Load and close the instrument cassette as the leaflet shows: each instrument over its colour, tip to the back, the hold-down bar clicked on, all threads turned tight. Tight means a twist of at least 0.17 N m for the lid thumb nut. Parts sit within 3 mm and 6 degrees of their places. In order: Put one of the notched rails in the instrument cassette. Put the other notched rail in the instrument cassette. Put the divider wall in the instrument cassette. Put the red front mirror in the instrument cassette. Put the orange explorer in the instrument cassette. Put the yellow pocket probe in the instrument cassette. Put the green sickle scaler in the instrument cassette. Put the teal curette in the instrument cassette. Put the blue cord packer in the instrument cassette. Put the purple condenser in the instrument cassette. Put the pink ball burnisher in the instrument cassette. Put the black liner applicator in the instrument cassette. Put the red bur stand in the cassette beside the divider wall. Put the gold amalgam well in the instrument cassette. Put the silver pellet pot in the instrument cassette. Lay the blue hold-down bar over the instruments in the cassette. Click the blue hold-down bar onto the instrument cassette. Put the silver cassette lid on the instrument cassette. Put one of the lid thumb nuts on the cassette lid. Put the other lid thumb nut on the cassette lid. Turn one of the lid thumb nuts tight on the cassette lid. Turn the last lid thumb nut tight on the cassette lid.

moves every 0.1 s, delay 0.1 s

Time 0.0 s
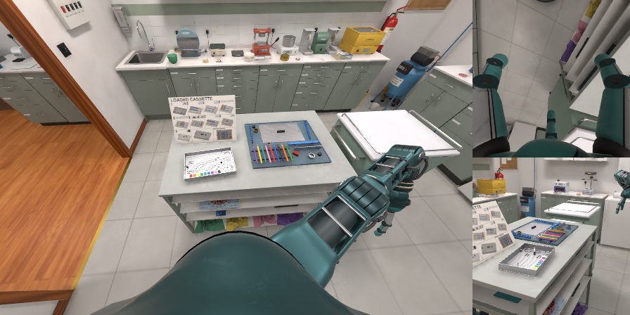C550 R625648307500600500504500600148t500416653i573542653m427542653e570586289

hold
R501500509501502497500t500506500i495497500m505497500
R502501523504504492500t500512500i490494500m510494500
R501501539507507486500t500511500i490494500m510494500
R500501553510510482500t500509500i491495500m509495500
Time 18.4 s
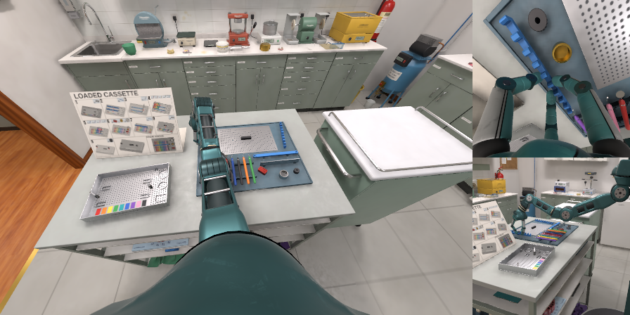C551 R460638395500600500557500418023t500475653i509505653m479512653e484602320

R492481468501490500500
R487487453501484501500
R480490447500480501500
R473492448500476500500
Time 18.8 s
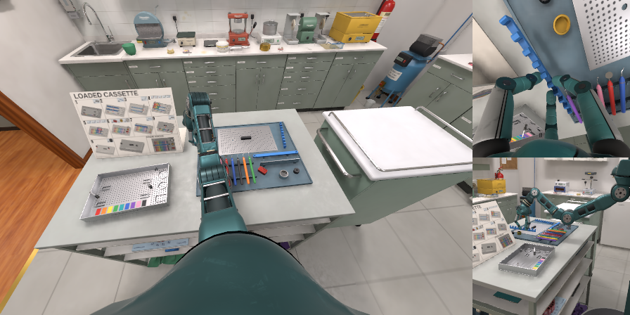C551 R457630383499600502568502426023t500475653i509505653m479512653e483610315

R464495455500471499500
R456498462499468499500
R450501469499467500500
R447504473499466500500
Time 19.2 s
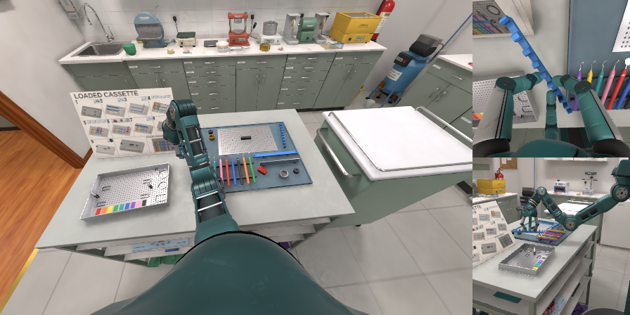C550 R442628363499600503592502460023t500475653i509505653m479512653e476615309

R447505476500467500500
R447506476500468500500
R447506476499469500500
R446506476499469500500
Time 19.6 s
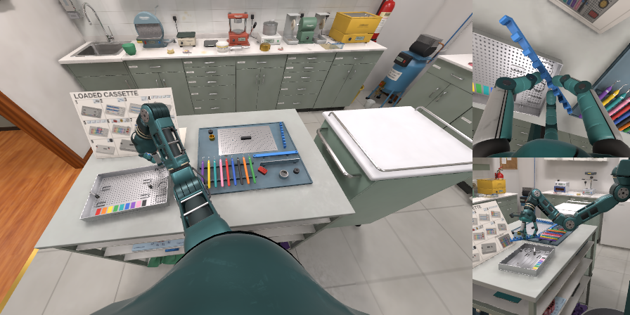C550 R418630352499600502600501509023t500475653i509505653m479512653e464611306

R447506476500469500500
R449505476500471500500
R457503480499476500500
R468502485499482499500
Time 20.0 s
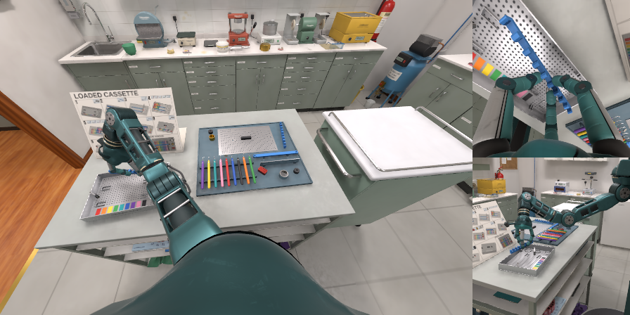C550 R395633342499600501585500553023t500475653i509505653m479512653e450600304

R484501493500490500500
R496500498
hold
hold
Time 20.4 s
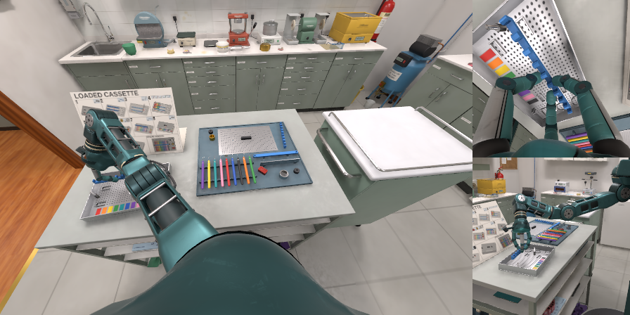C550 R386633338500600500574500567023t500475653i509505653m479512653e444591303

R500506500503500500500
R499513499505500501500
R499515499506500501500
R500514500506500501500
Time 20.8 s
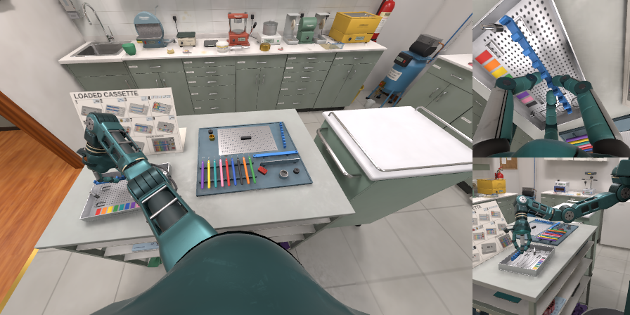C550 R386636338499600504574498567023t500475653i509505653m479512653e445595302

R501514499506499501500
R501514499506499500500
R500511500
R499506500501500500500
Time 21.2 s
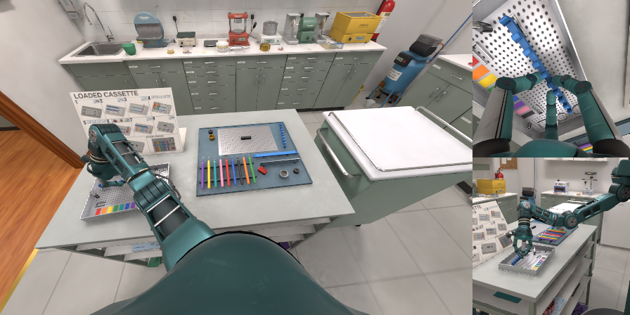C550 R386642338498599513574493567023t500475653i509505653m479512653e446603298

R498503498
R498501496
R499501497500500501500
R501502499500500502500
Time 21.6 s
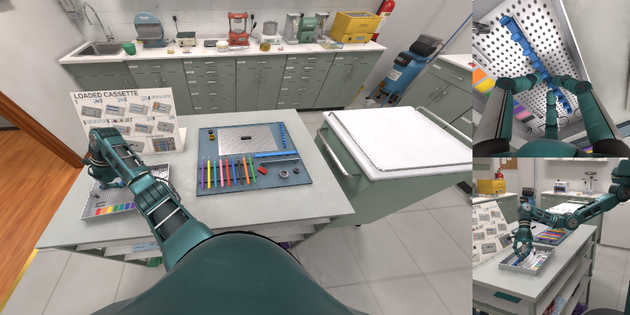C550 R386644337498599514574492567023t500475653i509505653m479512653e446604297

R501502499499501502500
R501501499497502500500
R500501501493502499500
R500502502491501498500
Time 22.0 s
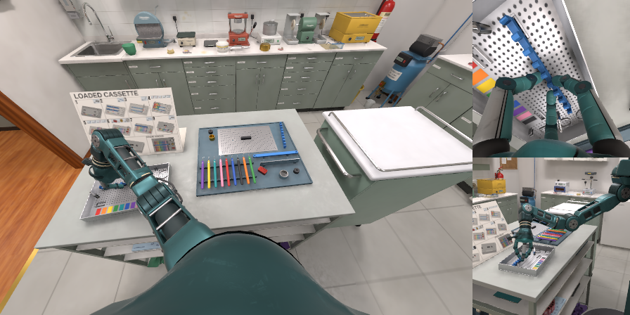C550 R386645336497599512575494566023t500475653i509505653m479512653e447605297

R500502502492500499500
R501502503494499499500
hold
R500500500
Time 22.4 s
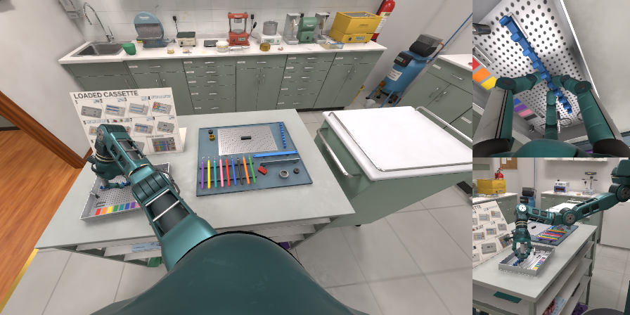C551 R386646337499600500575500566023t500475653i509505653m479512653e446596302

hold
R500500500
hold
hold
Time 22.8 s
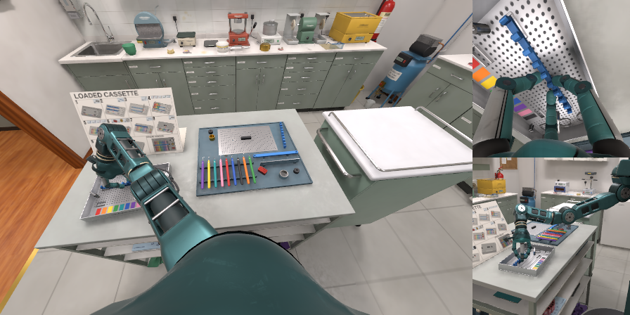C550 R386646337499600500575501566023t500475653i509505653m479512653e445596302

Ri496498498
Rt500501500i499500500m501500500
Rt500499500i501500500m499501500
Rt500498500i501501500m498501500
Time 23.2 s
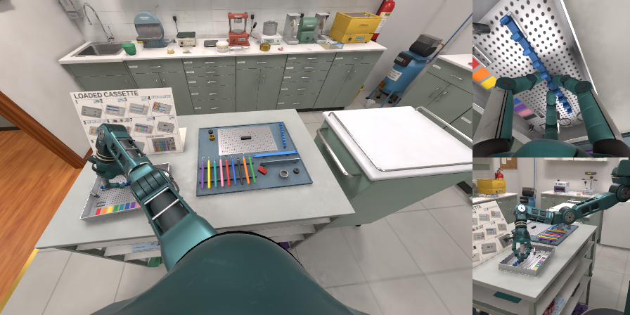C550 R386646337499600500575501566024t500475653i510506654m479512653e445596302

Rt500497500i502501499m497502500
Rt500496500i502501499m497502500
Rt500493500i510506499m494504500
Ri513508500m496503500
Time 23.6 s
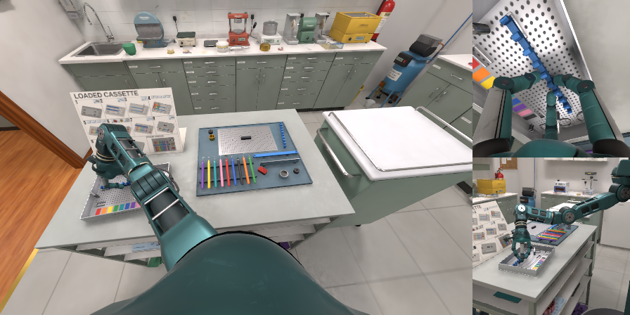C550 R386646337499600500575501566030t500472653i512507653m476514653e445596302

Rt500497500i512507500
Rt500502500m501499500
Rt500504500m502499500
hold
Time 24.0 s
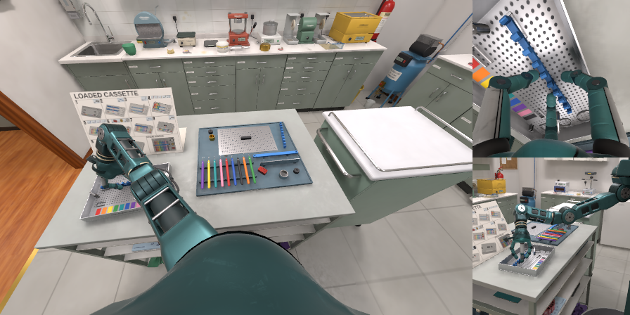C550 R386646337499600500575501566044t500468653i524514653m473516653e445596302

hold
hold
R500485500t500504500i497498500m503498500
R501472501500501500500t500503499i497498499m503498499
R507470503500503501500t500510496i488493495m512493495
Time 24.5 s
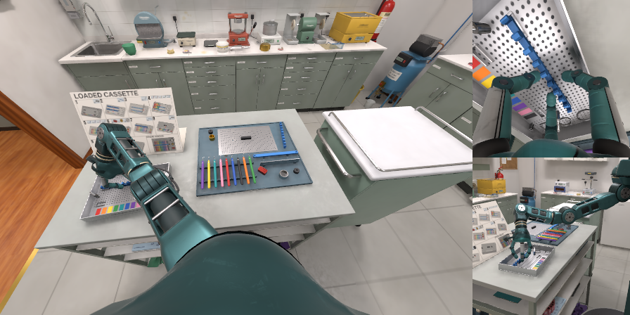C550 R386644337499600500575501566041t500472653i525514653m474515653e445596302

R517476505500506500500t500502500i498499500m503498500
R535487511500512500500t500507498i492495497m509495497
R551496518500518501500t500498502i503502502m497502502
R559501520500521501500t500498501
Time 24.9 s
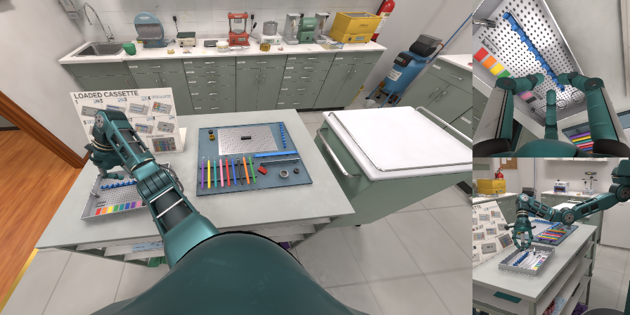C550 R394634340498600501581501558026t500478651i518510651m481511651e450600304

R559501520501522501500
R558501520501522500500m498501501
R559501519500522500500
R558501519500521501500
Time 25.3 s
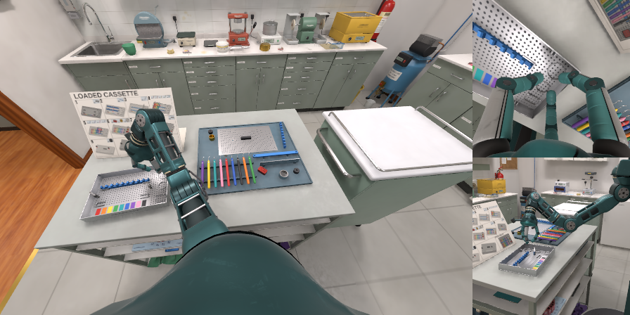C550 R422634350497600503597503525031t500476652i520512652m479512652e469616305

R558501520501521501500
R558501520501520500500
R558501520501520500500
R558502520501519500500
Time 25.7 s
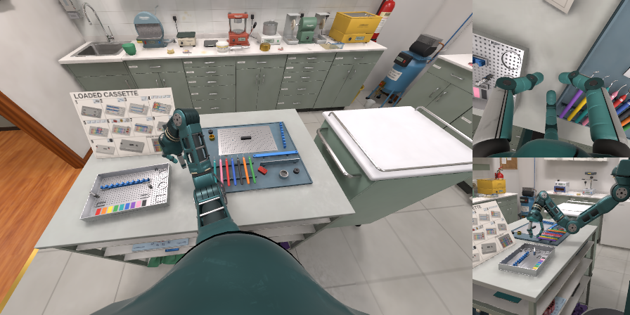C550 R445634357496600505600504498031t500476652i520512652m479512652e481620306

R558501520501519500500
R558501520501518500500
R558501520501517500500
R558501519501517500500
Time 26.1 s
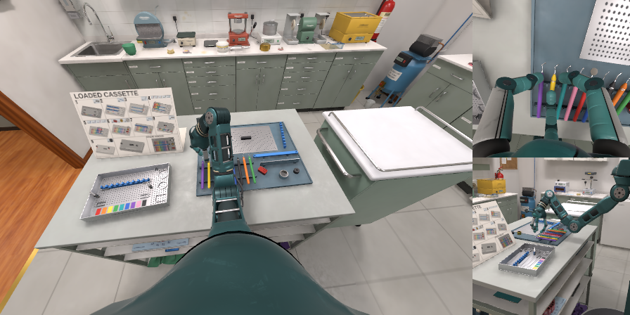C550 R471635366497600508595506469031t500476652i520512652m479512652e494622307

R558500519501516500500
R558500520501515500500
R558500520502515501500
R558500520502515501500
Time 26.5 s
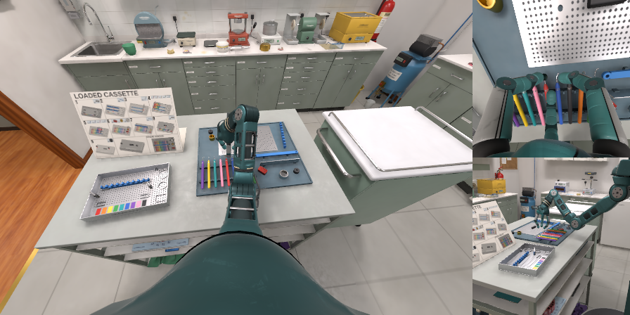C550 R496635374498600509585507447031t500476652i520512652m479512652e507620309

R558501520501514500500
R558500520501513500500
R557500520502513500500
R557501520502513500500
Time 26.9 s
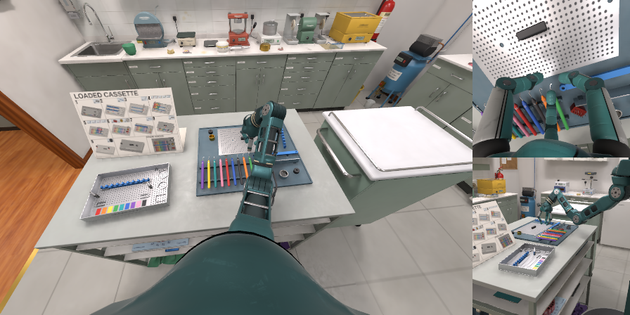C550 R525635384498599511569509428031t500476652i520512652m479512652e523613312

R558501520501514500500
R558500520501514500500
R556500519502513501500
R546501516502511500500
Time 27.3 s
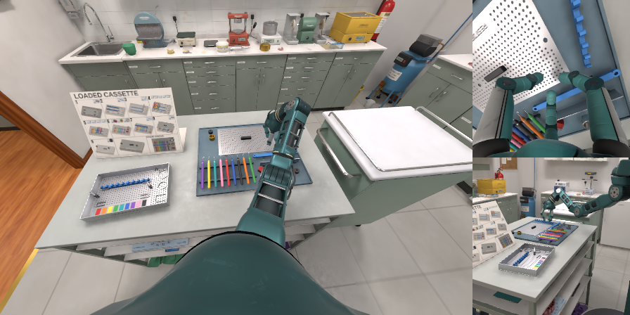C550 R548635392500599512555510417031t500476652i520512652m479512652e532604314

R534500512502508500500
R518500507501505500500
hold
R499500501501500499500
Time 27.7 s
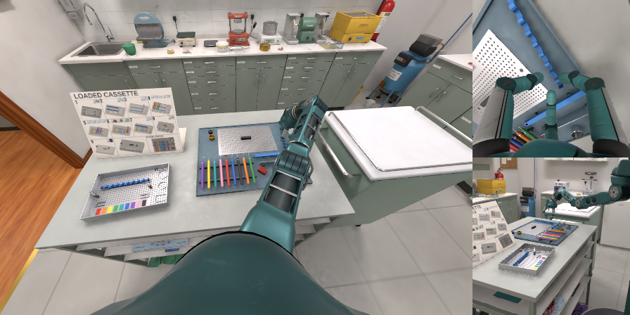C550 R563636397500599513543512411031t500476652i520512652m479512652e539592316

hold
hold
R499508503500499500500
R499516505
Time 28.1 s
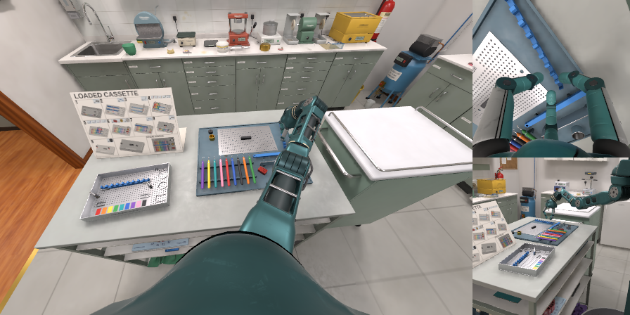C550 R563636397501599514544512411031t500476652i520512652m479512652e539592316

R499517504500499500500
R500514501
R502512500
R504510499
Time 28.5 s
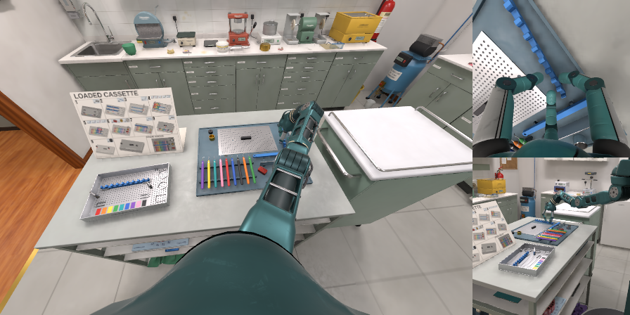C551 R563642398501599514545512412031t500476652i520512652m479512652e539591316

R503505500
hold
R500500500
hold
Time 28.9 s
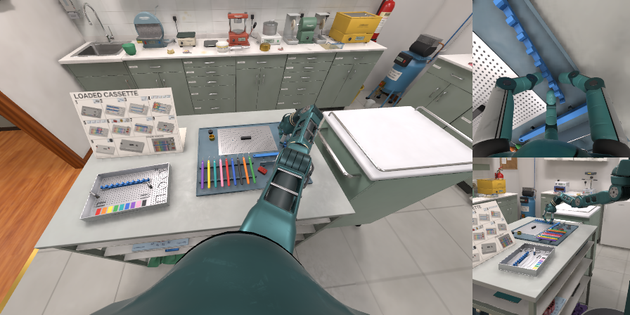C550 R564645398501599514545512412031t500476652i520512652m479512652e540590316

Ri494497501
hold
Ri494497501
Ri492496499
Ri492495498
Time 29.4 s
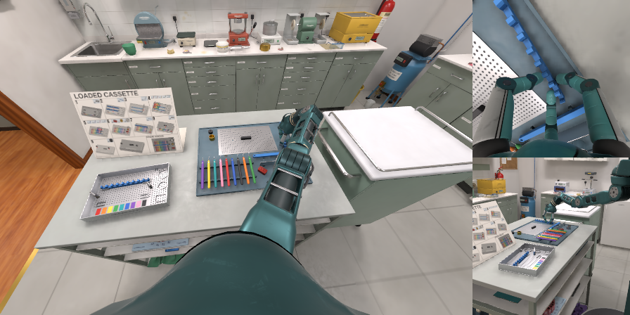C550 R564645398501599514545512412027t500476652i515509653m479512652e540590316

Ri491495497
Ri491495496
Ri491495496
hold
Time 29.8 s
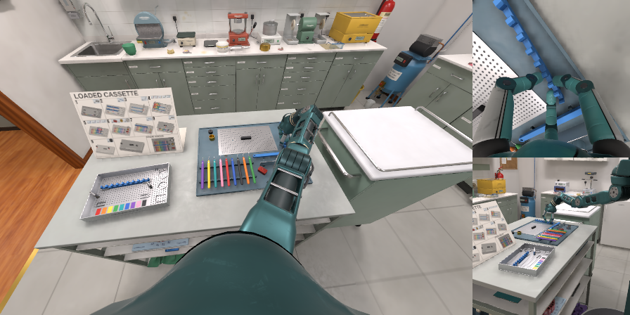C550 R564645398501599514545512412023t500475653i509505652m479512653e540590316

Rt500501500m501500500
hold
Rm502499500
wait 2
R500495500e500495500
R500488500e500487500
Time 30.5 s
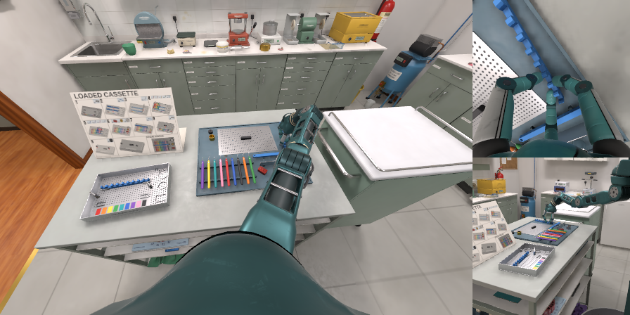C550 R564645398501599514545512412023t500475653i509505652m479512653e540590316

R500480500e500480500
R500475499e500478500
R500471499e500477500
R500474500e500477500
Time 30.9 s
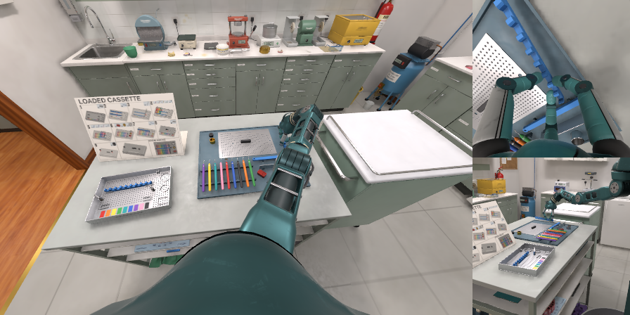C550 R564644398501599514545512412023t500475653i509505652m479512653e540589316

R500477500e500477501
R500480500e500478500
R500483500e500478500
R500491500e500485500
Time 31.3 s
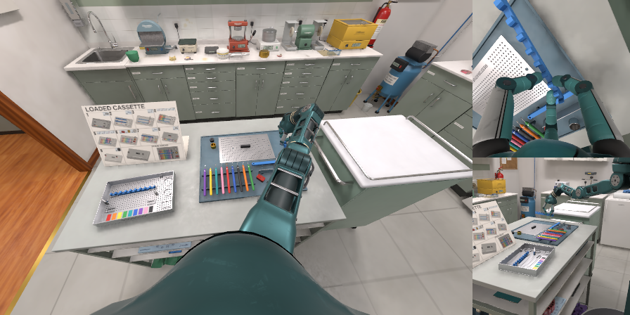C550 R564644398501599514545512412023t500475653i509505652m479512653e540590316

hold
hold
hold
hold
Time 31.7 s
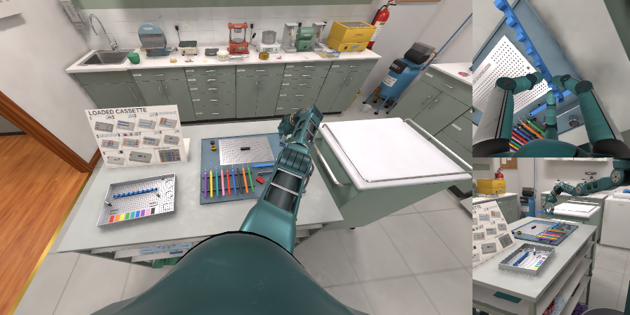C550 R564646398501599514545512412023t500475653i509505652m479512653e540590316

R498499499
R486499494500496500500
R472501487500491500500
R458503480500486500500
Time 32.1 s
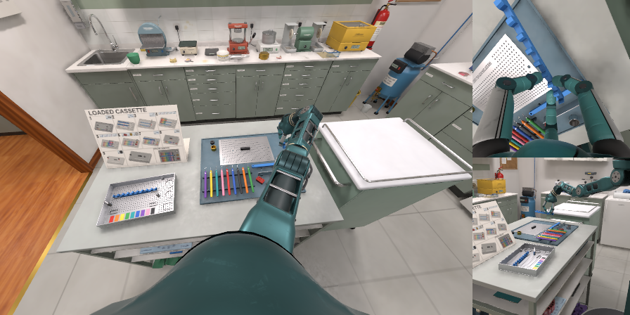C550 R560645396500599514549512414023t500475653i509505652m479512653e537599314

R447503475500483500500
R443503472499482500500
R442503472499481500500
R442503473499481501500
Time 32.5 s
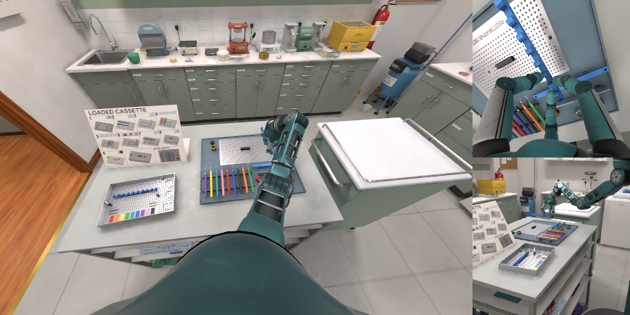C550 R541646387498599514566512426023t500475653i509505652m479512653e529614309

R442503473499481501500
R443503473499481501500
R442503473499481501500
R442503473499482500500
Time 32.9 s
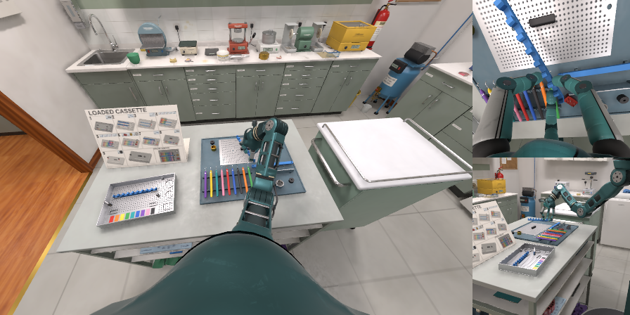C550 R516648375494599513584512447023t500475653i509505652m479512653e518624303

R442503473499482500500
R442503473499481501500
R443503474500481501500
R443503474500482501500
